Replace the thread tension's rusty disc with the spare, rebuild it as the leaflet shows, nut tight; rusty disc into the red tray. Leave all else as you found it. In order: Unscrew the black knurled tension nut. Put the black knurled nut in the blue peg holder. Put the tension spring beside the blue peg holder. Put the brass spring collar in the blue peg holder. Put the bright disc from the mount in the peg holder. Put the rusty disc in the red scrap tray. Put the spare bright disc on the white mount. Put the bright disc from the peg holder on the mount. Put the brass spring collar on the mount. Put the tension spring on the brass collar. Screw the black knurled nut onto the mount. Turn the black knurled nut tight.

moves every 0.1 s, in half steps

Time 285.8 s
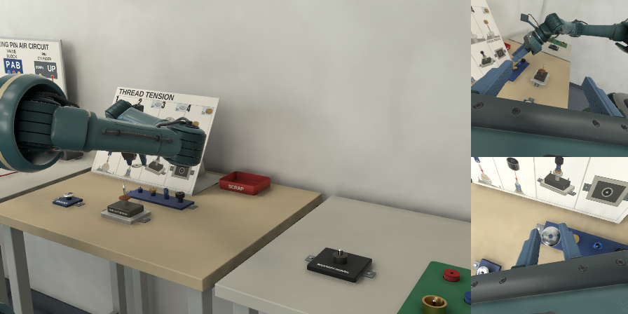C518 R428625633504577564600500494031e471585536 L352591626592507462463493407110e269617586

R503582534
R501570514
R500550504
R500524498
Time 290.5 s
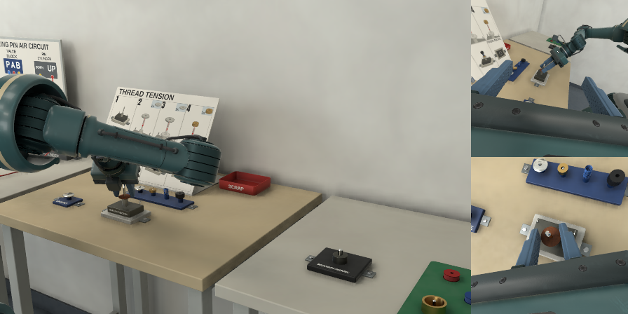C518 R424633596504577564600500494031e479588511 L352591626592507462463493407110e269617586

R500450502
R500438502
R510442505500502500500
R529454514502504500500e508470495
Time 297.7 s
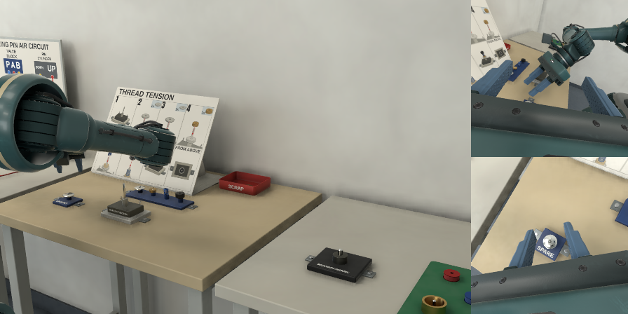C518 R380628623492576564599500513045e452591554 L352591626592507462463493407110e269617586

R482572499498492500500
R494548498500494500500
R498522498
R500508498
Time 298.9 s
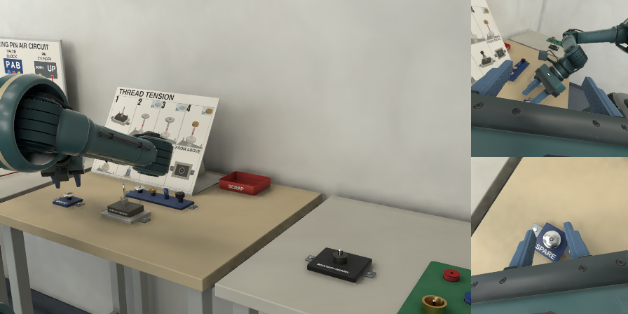C518 R379636623490577564599500516045e451597552 L352591626592507462463493407110e269617586

R500510498
R500520496
R500526496
R498524498
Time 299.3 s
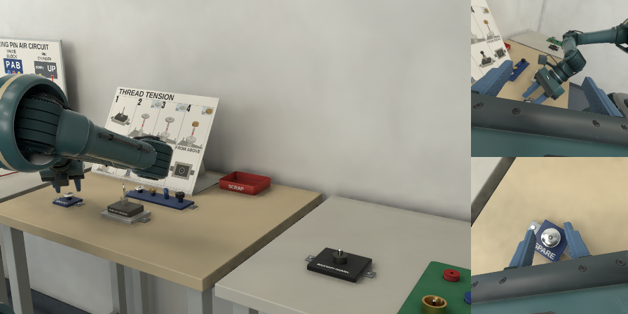C518 R379640623490577563599500516045e451598552 L352591626592507462463493407110e269617586

R498516500
hold
hold
R500500500500500500460
R500500500500500500460
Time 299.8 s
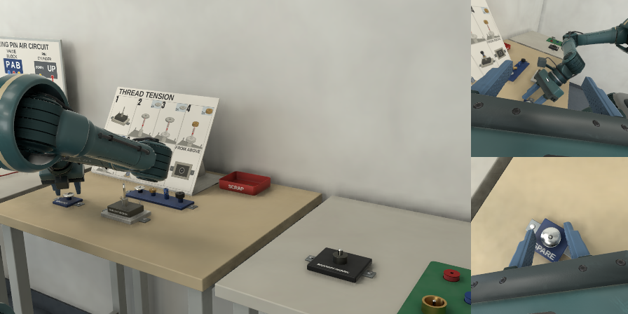C518 R379642623490577564599500516045e450599551 L352591626592507462463493407110e269617586

R500500500500500500460
R500500500500500500466
hold
hold
R500498500
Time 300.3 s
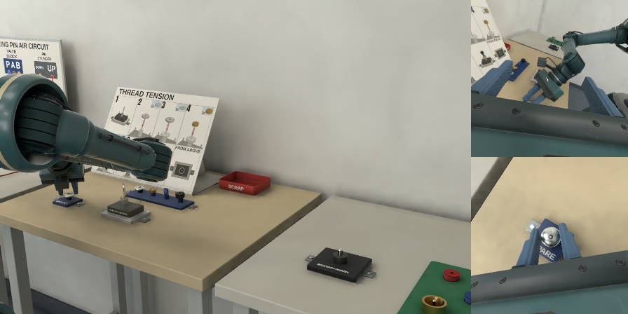C518 R379642623490576564599500516030e450599551 L352591626592507462463493407110e269617586

R500486500
R500468500
R504440498500504500500
R514416495500508500500e513458513
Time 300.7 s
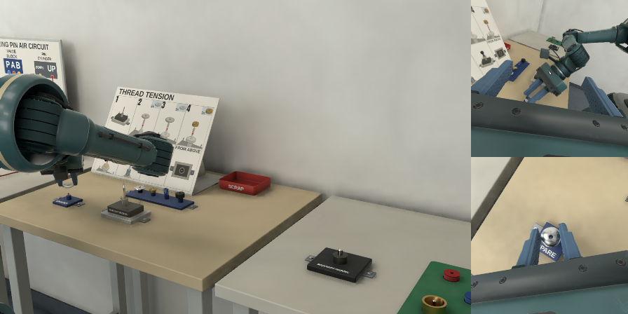C518 R379635622490576564599500515030e451597552 L352591626592507462463493407110e269617586

R535410481500510500500
R558420469500512500500
R578448453498512500500
R594474446498512500500
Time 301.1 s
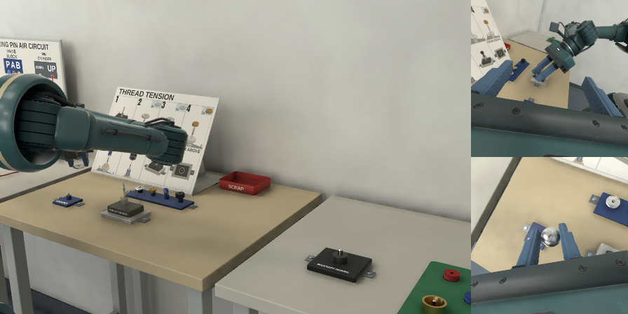C518 R392618615496577564600500506030e460589549 L352591626592507462463493407110e269617586

R602492442500512500500
R603500439500512500500e572482402
R601504438500512500500
R598504442500512500500
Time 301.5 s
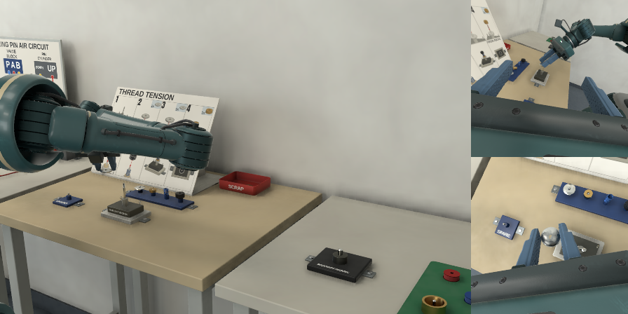C518 R414618602501576565600500498030e475585528 L352591626592507462463493407110e269617586

R580514451498510500500
R559522463498506500500
R531524481
R510520495
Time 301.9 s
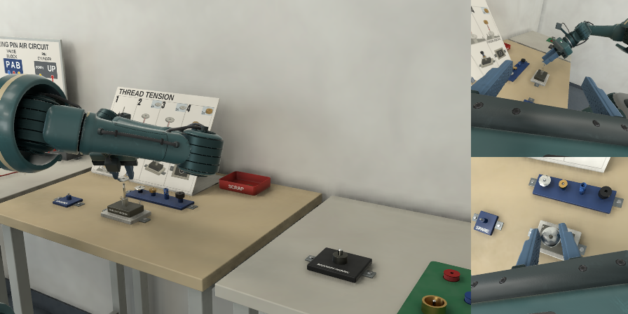C518 R425622596504577564600500494030e480583512 L352591625592507462463493407110e269617586

R502512500500502498500
hold
R498500500500500500500
hold
hold
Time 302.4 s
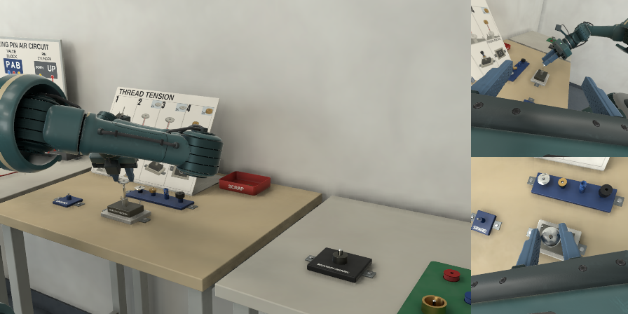C518 R425623596504577564600500493030e480584513 L352591626592507462463493407110e269617586

R500506500
R500512500
hold
hold
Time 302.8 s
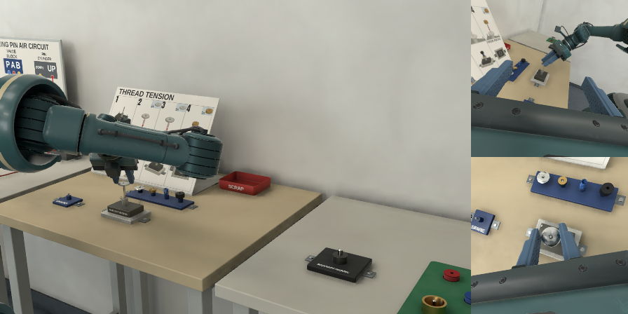C518 R425625596504577564600500493030e480585512 L352591626592507462463493407110e269617586

R498500500
hold
R500502500
R500512500
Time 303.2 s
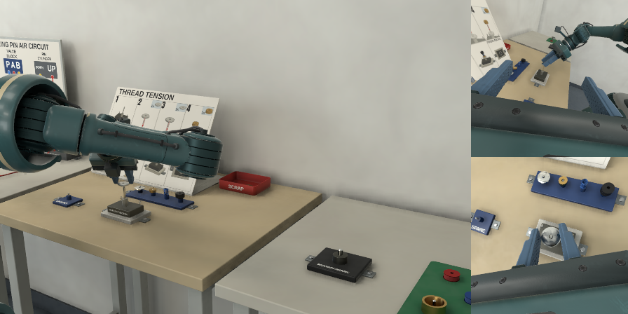C518 R424625596504577564600500493030e480585513 L352591626592507462463493407110e269617586

R500522500
R500534502
R500542500
R500536500
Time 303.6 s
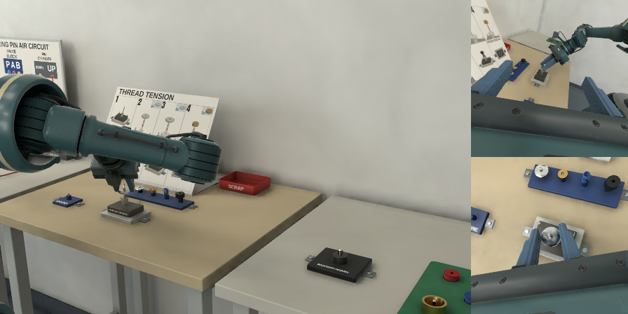C518 R424631596504577564600500493030e479588512 L352591626592507462463493407110e269617586

R500524500e500504498
R500510500e500498502
hold
hold
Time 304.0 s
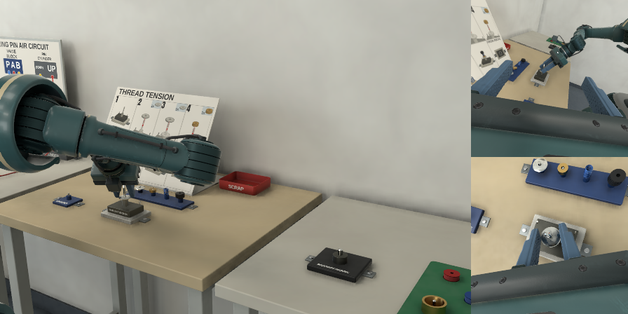C518 R424634596504577564600500493030e479588512 L352591626592507462463493407110e269617586

hold
R500502500500500500512
hold
hold
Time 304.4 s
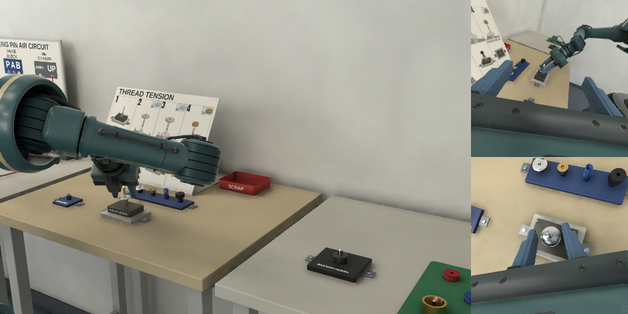C518 R424635596504577564600500493042e479588512 L352591626592507462463493407110e269617586

hold
R500492500
R500482500
R500464500
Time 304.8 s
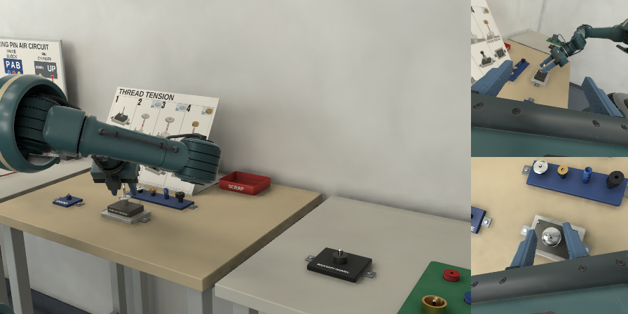C518 R424632596504577564600500493042e479588512 L352591626592507462463493407110e269617586

R500446502
R501442512
R502452528
R504468554
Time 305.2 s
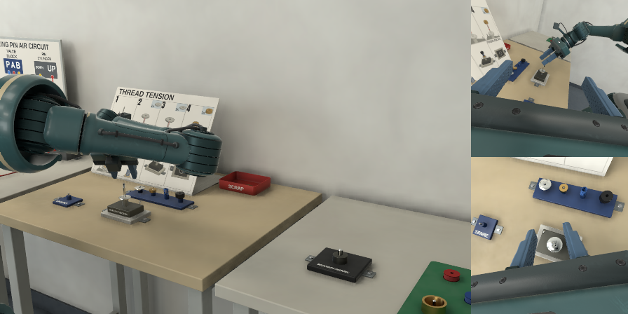C518 R425621600504577564600500493042e480584515 L352591626592507462463493407110e269617586

R506482576e486494553
R510490592e481496562
R510496598e477500562
R508510596e473506560
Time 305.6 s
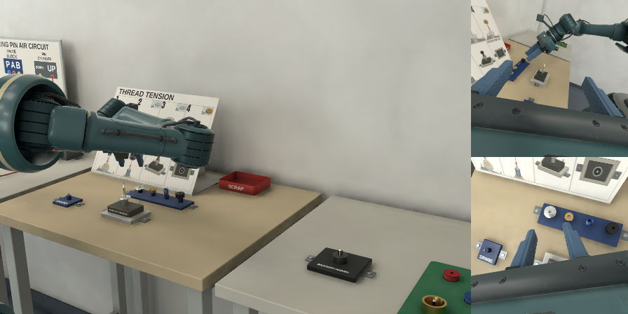C518 R426619617504577564600500493042e476583527 L352591626592507462463493407110e269617586

R508524592
R508544578
R507566560
R505580536502500500503
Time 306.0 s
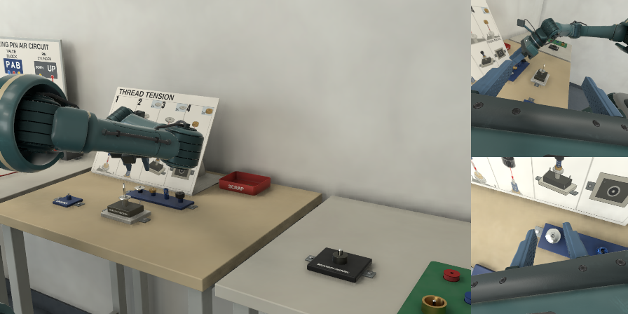C518 R428630635504577564600500493042e469587537 L352591626592507462463493407110e269617586

R501580516
R500562502
R500536498500500500500
R500516500
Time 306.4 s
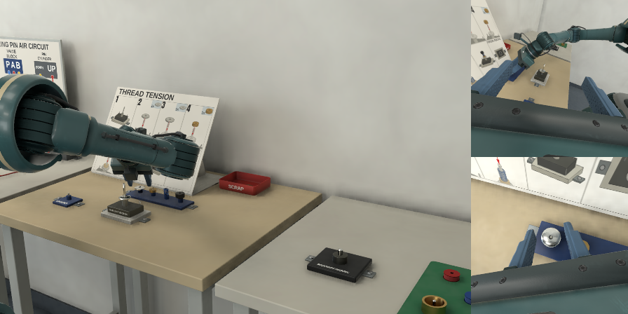C518 R428640636504577564600500493045e467593538 L352591626592507462463493407110e269617586

hold
R500502500
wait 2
R500500500500500500460
R500500500500500500460
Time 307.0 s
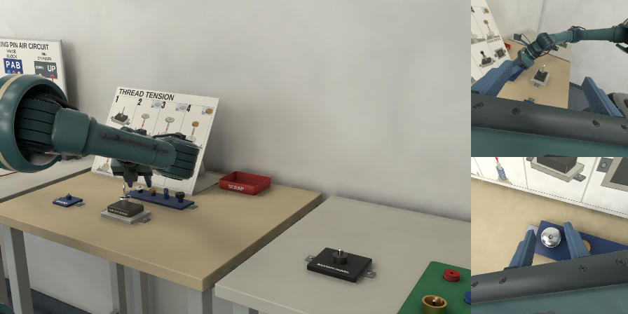C518 R428641636504577564600500493045e466593538 L352591626592507462463493407110e269617586

R500500500500500500460
R500500500500500500465
hold
hold
R500492500
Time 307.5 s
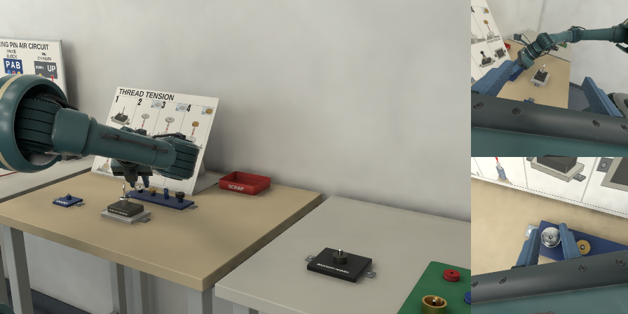C518 R428641636504577564600500493031e466593538 L352591626592507462463493407110e269617586

R500480500
R500454498
R500426494
R498412476e521456492
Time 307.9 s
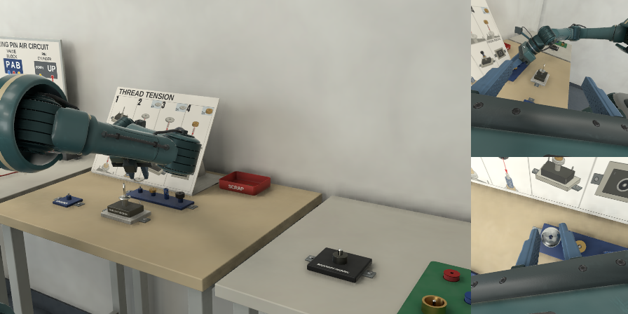C518 R428632635504576564600500493031e468590538 L352591626592507462463493407110e269617586

R496414450
R494434422
R492462400
R491486388
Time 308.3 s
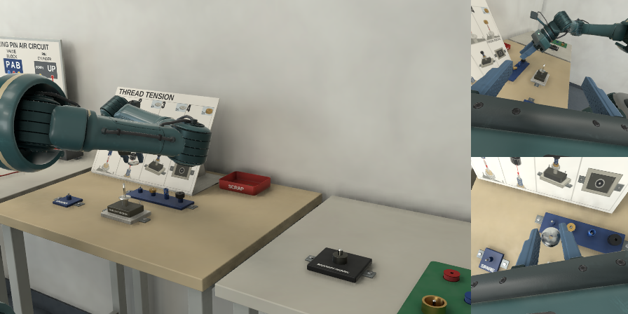C518 R427618620504576564600500493031e475583529 L352591626592507462463493407110e269617585

R489498385
R490508399
R491518418
R494524448e509498465
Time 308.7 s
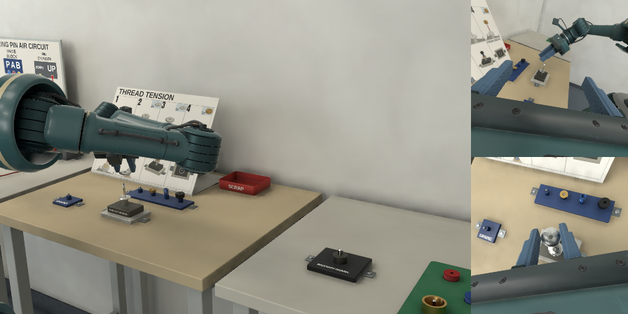C518 R425618601504576565600500493031e480583515 L352591626592507462463493407110e269617586

R498524476
R500516494
hold
R500502500
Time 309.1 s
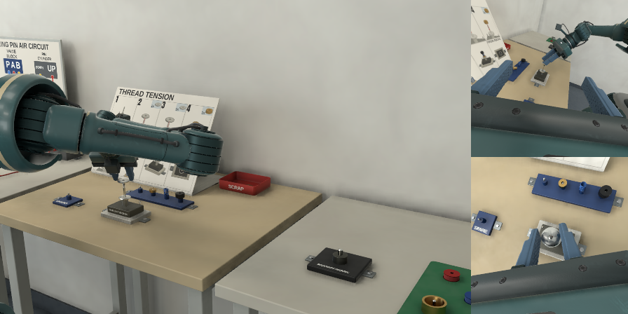C518 R425622596504577564600500493031e480583513 L352591626592507462463493407110e269617586

hold
hold
R500508500
R500514500
R500512500
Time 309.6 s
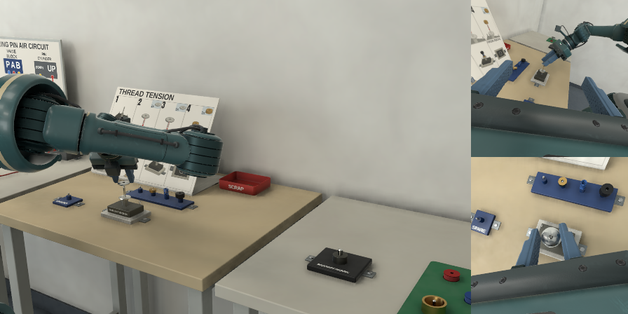C518 R425624596504577564600500493031e480584513 L352591626592507462463493407110e269617586

hold
hold
hold
R500520500
R500538502
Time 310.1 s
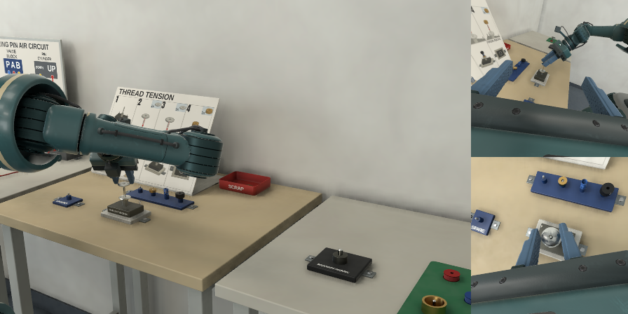C518 R425626596504577564600500493031e480585512 L352591626592507462463493407110e269617586

R500544500
R500536500
R500520500
R498508500
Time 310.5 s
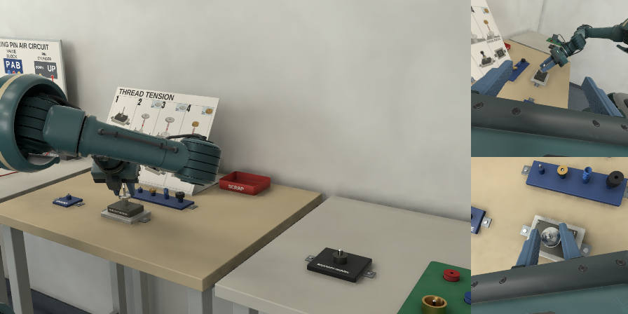C518 R425633596504577564600500493031e479588512 L352591626592507462463493407110e269617586

hold
hold
R500502500500500500511
hold
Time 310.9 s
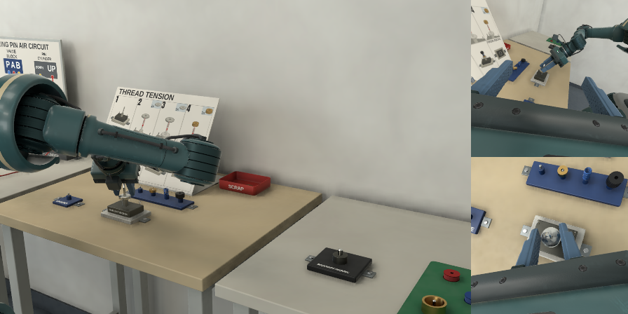C518 R425633596505576564600500493035e479588512 L352591626592507462463493407110e269617586

hold
hold
R498494500
R498484500
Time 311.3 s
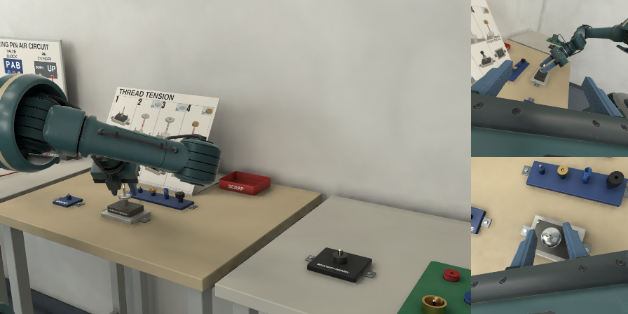C518 R424633596504576564600500493042e479588512 L352591626592507462463493407110e269617586

R500468500
R502450500
R505446512
R513454531e504474520
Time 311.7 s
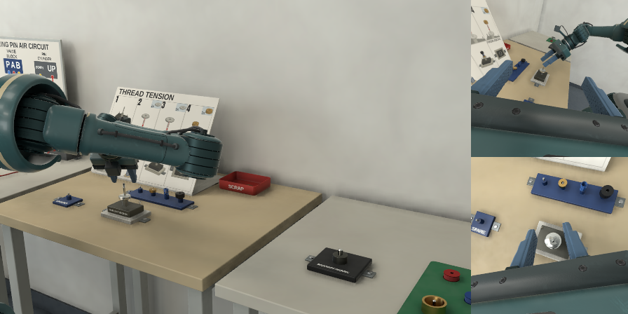C518 R425623598505576564600500493042e480585513 L352591625592507462463493407110e269617586

R525470556500500500497
R534484577
R540496591
R540508595
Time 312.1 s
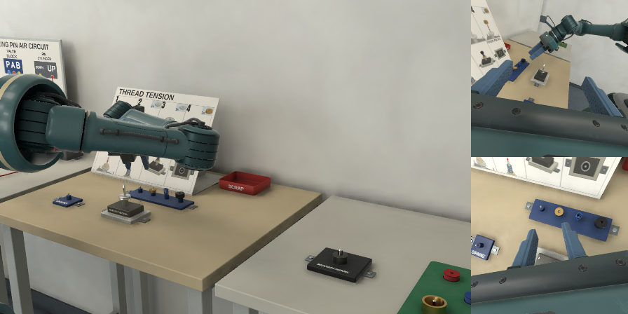C518 R431620612504577564600500493039e479582520 L352591626592507462463493407110e269617586

R537530587500500500500
R532556574
R522576550500500500496e482526524
R512586525e485530511
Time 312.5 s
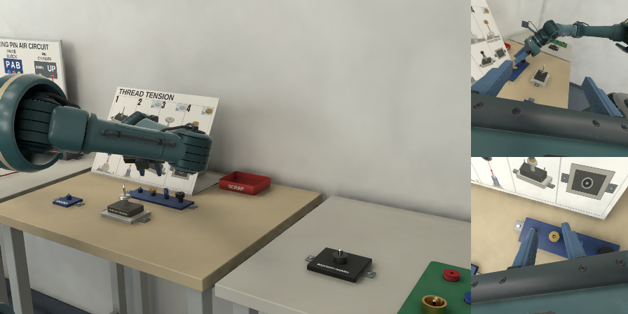C518 R438630628504577564600500493038e474587528 L352591626592507462463493407110e269617586

R505574508e490528501
R502550500
R500522500
R498508500
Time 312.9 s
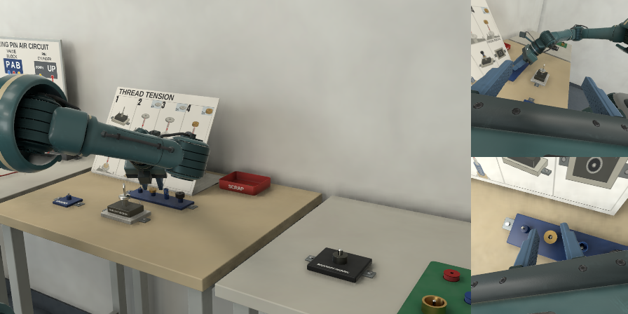C518 R438641629504577564600500493035e473591528 L352591626592507462463493407110e269617586

hold
hold
hold
R500500500500500500465
hold
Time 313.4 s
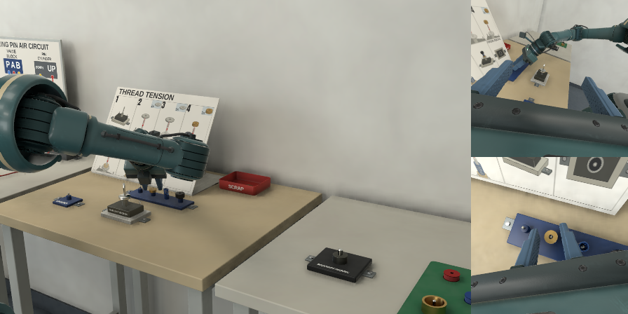C518 R438641629504577564600500493028e473591529 L352591626592507462463493407110e269617586

hold
hold
hold
hold
R500494500
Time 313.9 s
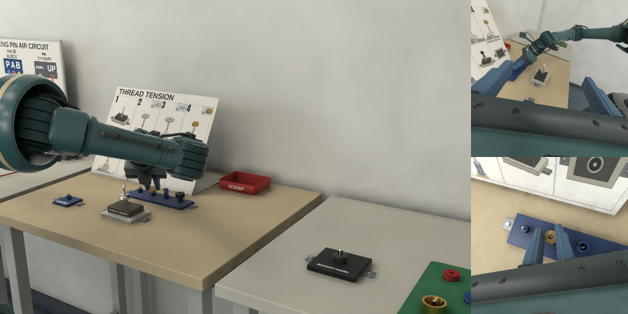C518 R438641629504577564600500493019e473591529 L352591626592507462463493407110e269617586

R500480500
R500456498
R498430496
R493418483
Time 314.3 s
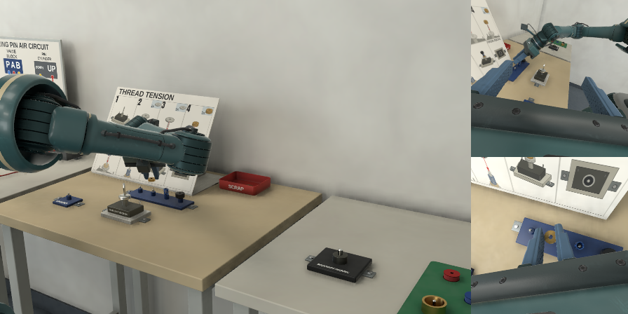C518 R438630628504577564600500493018e474588528 L352591626592507462463493407110e269617586

R485414461
R475432438e522466470
R465456419
R460482407
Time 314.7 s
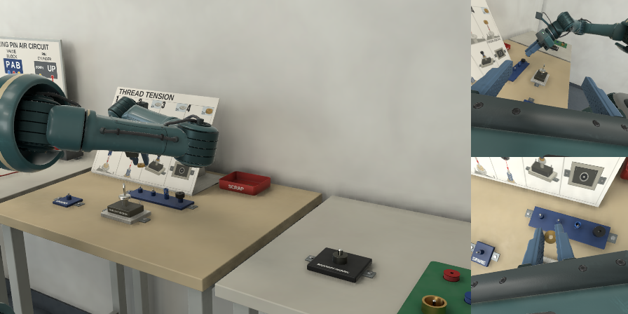C518 R432618614504576564600500493018e478581523 L352591626592507462463493407110e269617586

R458498403
R463508415
R470516432
R482522457
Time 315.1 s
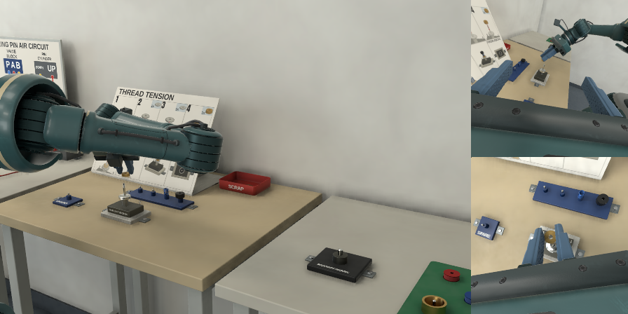C518 R426619599504576564600500493018e480582514 L352591626592507462463493407110e269617586

R492524481
R498518494
hold
hold
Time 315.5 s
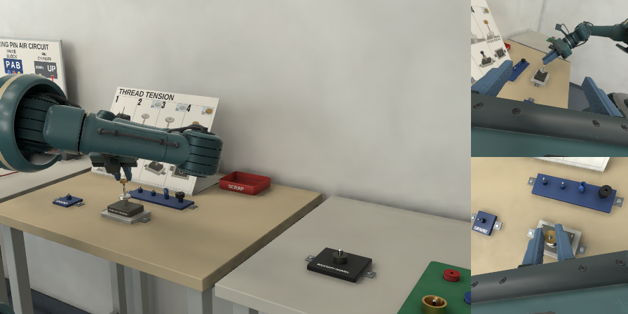C518 R425622596504577564600500493018e480584513 L352591626592507462463493407110e269617586

hold
R500508502
R500512502
R500510500
hold
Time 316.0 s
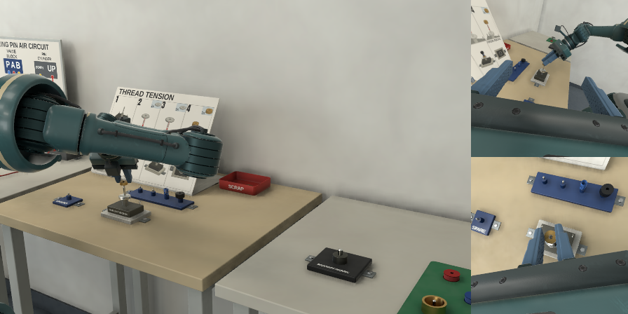C518 R425624596504577564600500493018e480584513 L352591626592507462463493407110e269617586

hold
hold
R500518500
R500534500
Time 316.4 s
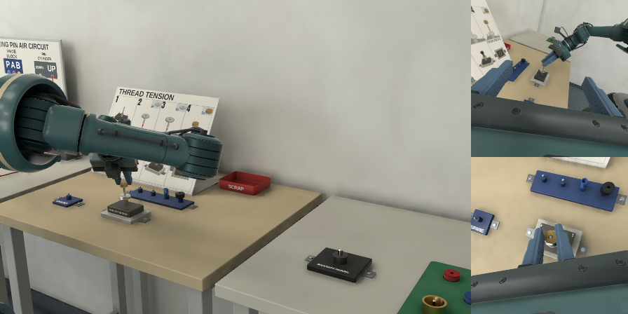C518 R425625596504577564600500493018e480585513 L352591626592507462463493407110e269617586

R498540500e498510498
R500532500
R500518500
hold
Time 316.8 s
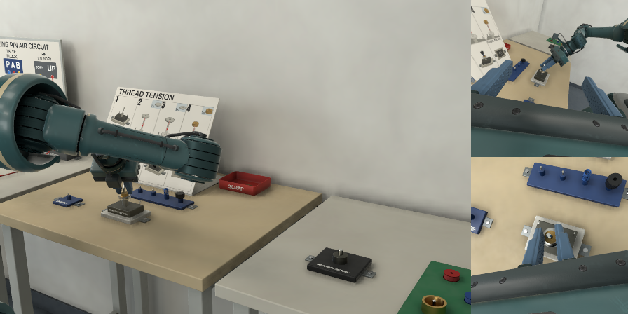C518 R425632596504577564600500493019e479587512 L352591626592507462463493407110e269617586

hold
R500502500500500500514
hold
hold
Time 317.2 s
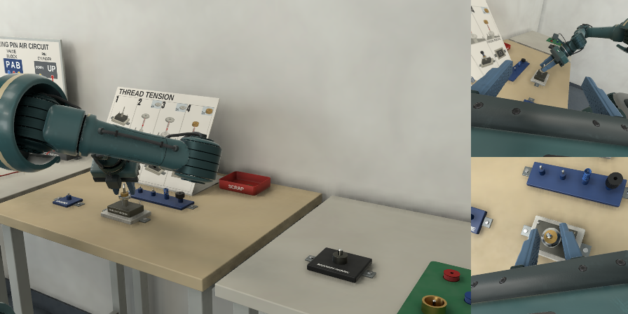C518 R425632596504577564600500493033e479587512 L352591626592507462463493407110e269617586

hold
R500494500
R500484500
R500470500
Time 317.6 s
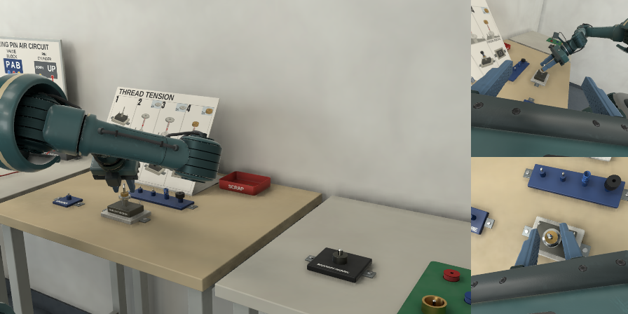C518 R424630596504576564600500493033e480586512 L352591626592507462463493407110e269617586

R500456500
R507454507
R520458522
R537472541
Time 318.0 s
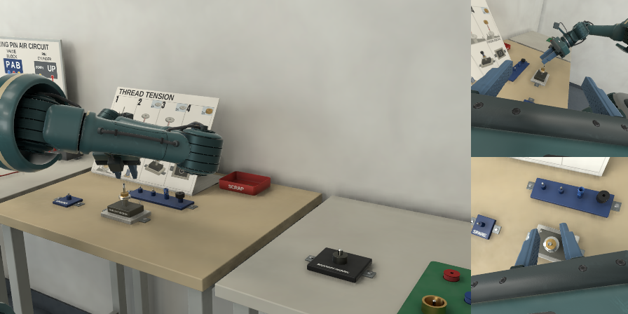C518 R427621599504576564600500493033e480583513 L352591626592507462463493407110e269617586

R555484558
R564494569500500500497
R568504571e499490516
R564520567
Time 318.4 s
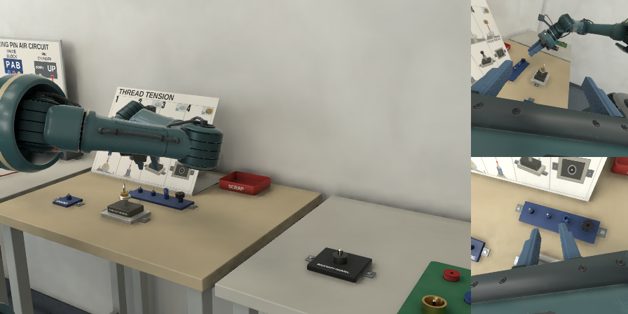C518 R441620614504577564600500493030e480581515 L352591626592507462463493407110e269617586

R559542561
R544564545
R526578526
R511578511
